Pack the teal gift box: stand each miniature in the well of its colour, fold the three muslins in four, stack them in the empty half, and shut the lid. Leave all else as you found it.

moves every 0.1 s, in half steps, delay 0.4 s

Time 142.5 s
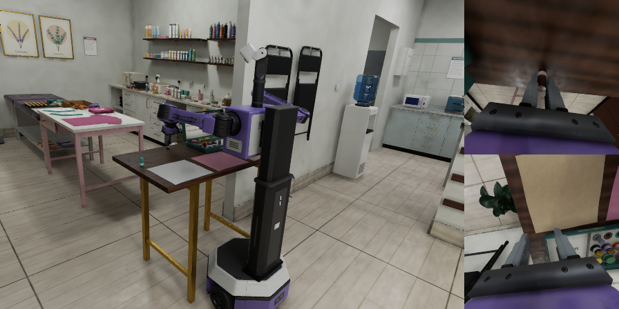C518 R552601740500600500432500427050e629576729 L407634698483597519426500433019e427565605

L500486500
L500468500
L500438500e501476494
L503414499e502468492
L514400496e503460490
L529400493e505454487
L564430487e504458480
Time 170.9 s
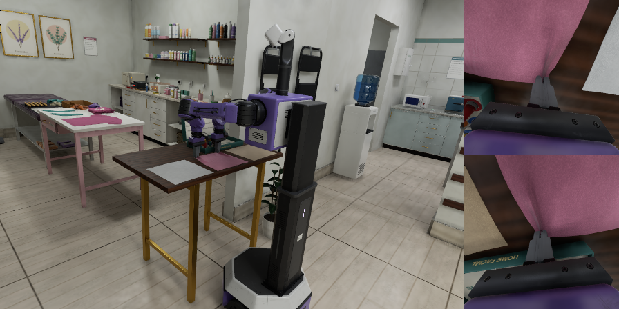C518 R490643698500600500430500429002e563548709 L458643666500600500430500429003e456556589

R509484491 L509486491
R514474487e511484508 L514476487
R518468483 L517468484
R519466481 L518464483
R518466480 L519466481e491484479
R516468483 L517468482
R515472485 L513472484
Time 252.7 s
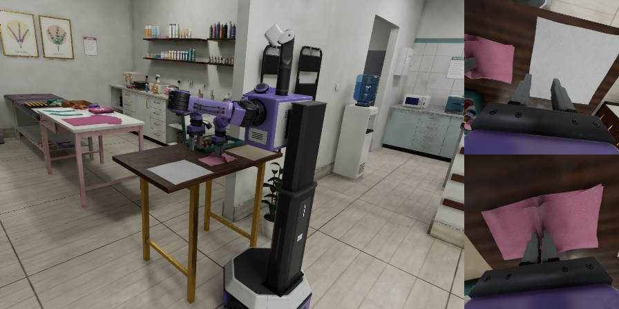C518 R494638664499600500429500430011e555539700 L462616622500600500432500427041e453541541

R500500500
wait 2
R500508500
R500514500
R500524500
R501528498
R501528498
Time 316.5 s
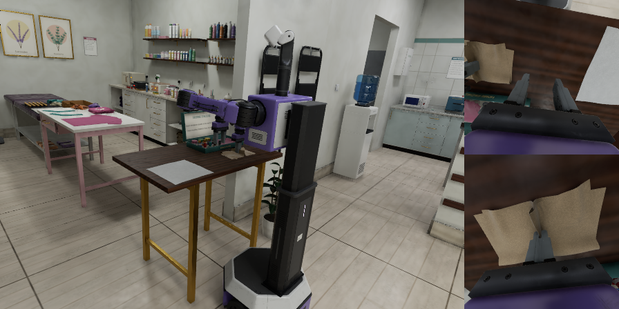C518 R524641700500600500427500431003e596548723 L493616658500600500428500430049e455544585

R500492500
hold
hold
hold
R500492500
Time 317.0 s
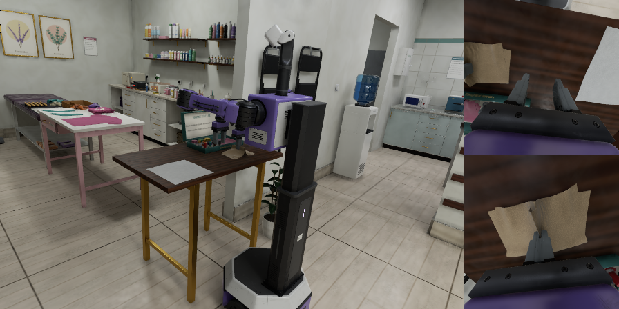C518 R524635700500600500427500431003e598546723 L493616658500600500428500430049e455544585

R500484500
R500472500500498500500
R500462500
R500452500498496499500
R499444502498494499500
R501440503e513478498
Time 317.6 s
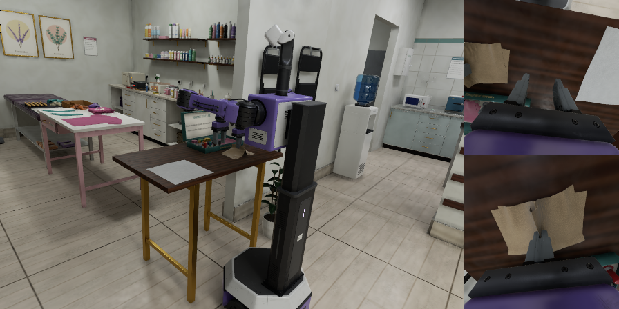C518 R524633700500600500427500431003e598545723 L493616658500600500428500430049e455544585

R499438502500494500500e513480498
R499438502e511478497
R499438502501494498500e511476497
R496440507
R491442513500496500500
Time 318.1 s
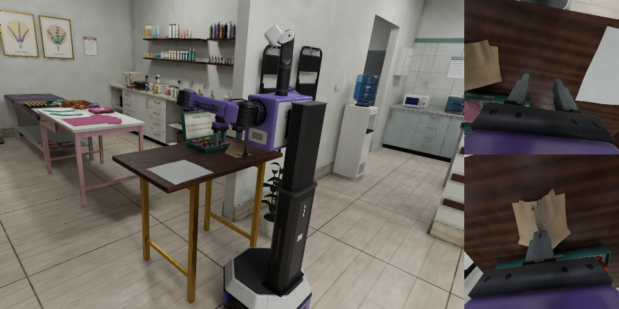C518 R524623700500600500429500429003e600541722 L493616658500600500428500430049e455544585

R484448525502498501500
R480456533503498504500
R477464535
R477470535503500504500
R480476528504500502500
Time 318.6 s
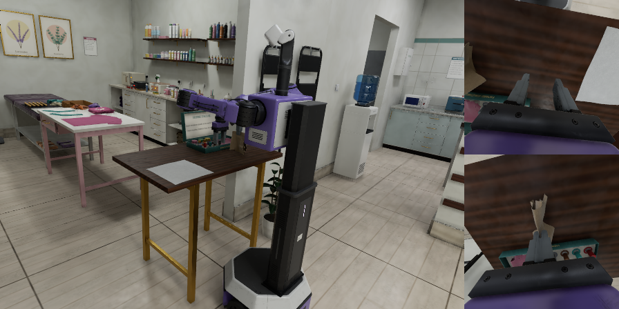C518 R523610701500600500432500427003e602536722 L493616658500600500428500430049e455544585

R484482521504500502500
R492490511
hold
hold
hold
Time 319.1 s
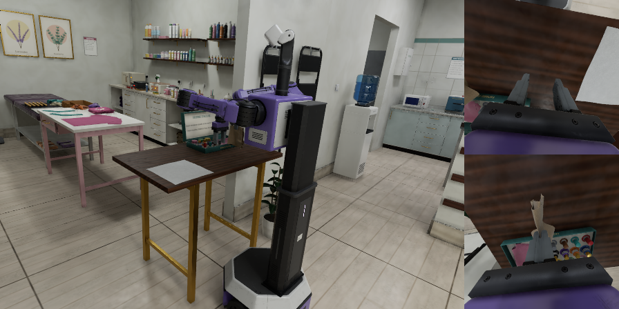C518 R519603708498600502432500427003e602533721 L493616658500600500428500430049e455544585

hold
R500500500
hold
hold
hold
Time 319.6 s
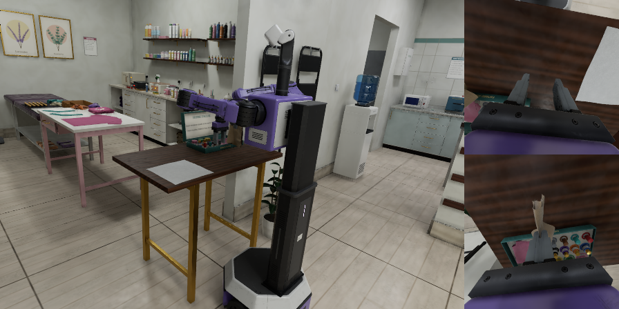C518 R518602709498600503432500427003e601532721 L494616658500600500428500430049e455544585

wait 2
R501500507
R503498515e507510504
R507498529503500499500
R511498542
R514498558505500498500
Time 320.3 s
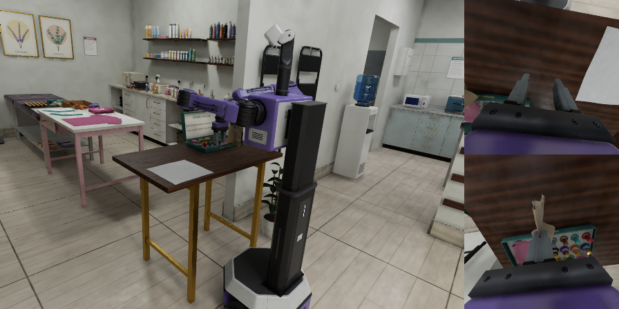C518 R518602709498600503432500427003e601533721 L493616658500600500428500430049e455544585

R518498569505500498500
R521498584506500497500
R524498595508500498500e521510502
R525496606508500498500e519516503
R526496612508500498500e514514503
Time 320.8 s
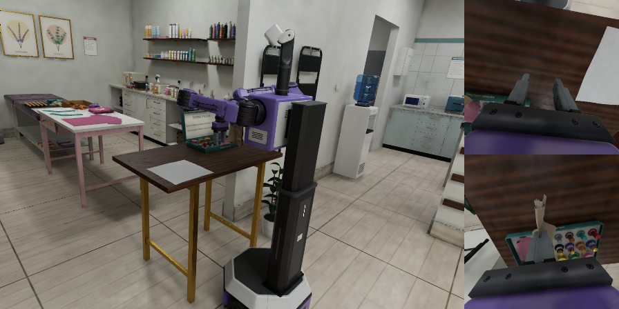C518 R520602717498600504432502427003e603534721 L493616658500600500428500430049e455543585

R527496614508500498500e510514503
R529496615509500496500e505512503
R530496614509500496500
R528496613509500496500
R523500605508500498500
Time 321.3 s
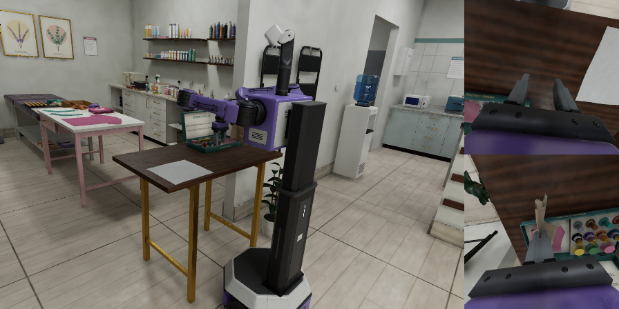C518 R525601737500600509432506427003e607536722 L494616658500600500428500430049e455544585

R518502598508500498500
R509506589511500497500
R504510582513500493500
R498514576514500491500e457518500
R494518571514498491500
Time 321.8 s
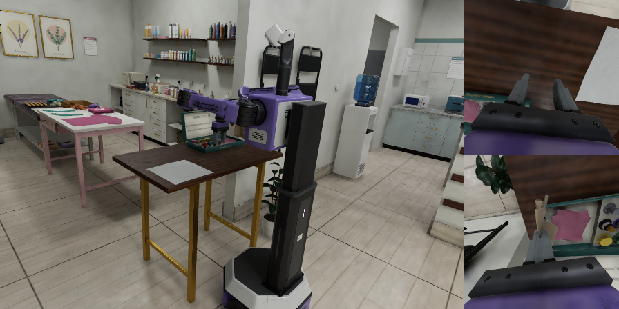C518 R530601760503599514433512427003e607538722 L494616658500600500428500430049e455543585

R487526559513498493500
R484534543512498495500
R480538521509500496500
R480542503
R474536489
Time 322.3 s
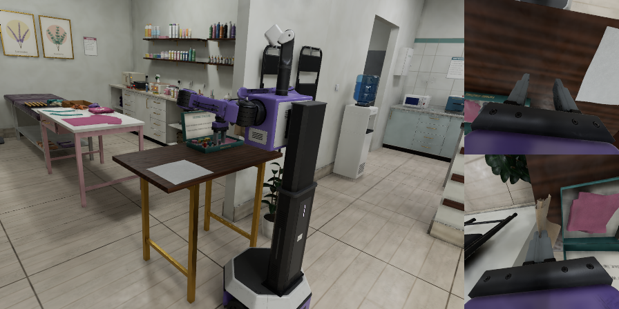C518 R531604777507597521434521428003e599541722 L493616658500600500428500430049e455544585

R469532477501500498500
R465522472
R462516466
R462512466498500499500
R463512464
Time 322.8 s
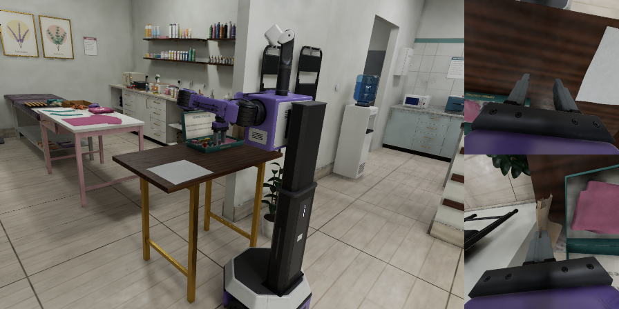C518 R526612780510596526434526429003e592544722 L493616658500600500428500430049e455544585

R464514465e472508494
R466518466e473510495
R468522467e478514495
R470526468501500498500
R470528468
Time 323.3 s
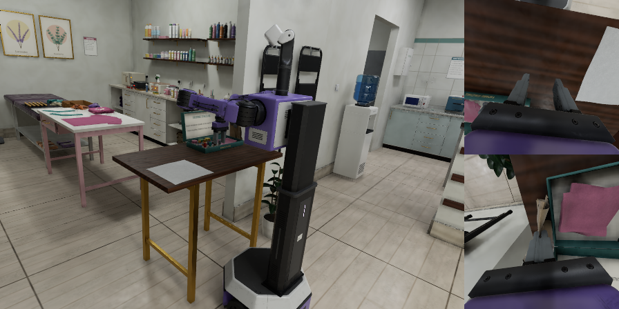C518 R519615773511596525434526429003e586545720 L493616658500600500428500430049e455544585

R470530468
R470530468
R471530469
R471530469
R471530469
